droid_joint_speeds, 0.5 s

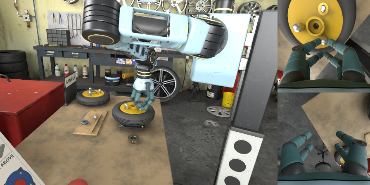R joints 103 47 -109 110 -84 78 153, 445 -166 171, 0 0 -100, 3 100 0, 58, tips 18 -37 131, 19 37 131, -19 37 131, -19 -37 131. L joints 101 44 -120 137 -101 69 -35, 299 123 105, 0 -1 -100, -62 -79 1, 12, tips 18 15 131, 19 -13 131, -19 -7 128, -19 5 128. Torso joints 722. Base. Camera -8 779 426, 42 -84 -34, -89 -46 5

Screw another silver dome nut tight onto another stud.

[0.00, 0.00, 0.00, 0.00, 0.00, 0.00, 0.00, 0.48, 0.000, 0.000, 0.000, 0.000, 0.000, 0.000, 0.000, 0.000, 0.000, 0.000, 0.000, 0.000, 0.09, -0.05, -0.08, -0.13, 0.10, -0.08, -2.31, 1.00, 0.000, 0.008, 0.002, 0.000, -0.010, 0.004, 0.000, -0.011, 0.004, 0.000, 0.011, 0.005, 0.002, 0.000, 0.000, 0.000]
